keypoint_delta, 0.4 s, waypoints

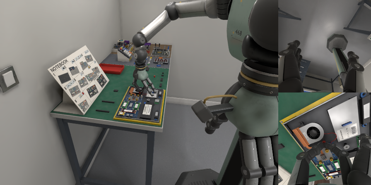R 8 569 963, -1 100 0, 87 0 -49, 0, tips 0 -10 145, 23 93 136, 0 4 145, -23 97 134. L 167 262 210, 0 100 0, -16 0 99, 126, tips 0 76 145, 23 -74 147, 0 -74 147, -23 -74 147. Base. Camera 620, 0 52 85, 100 0 0

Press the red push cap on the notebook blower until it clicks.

R498489501497499503505499498t500498500i500509493m500507502r500508493 L498499503500500499500499499 B500500500
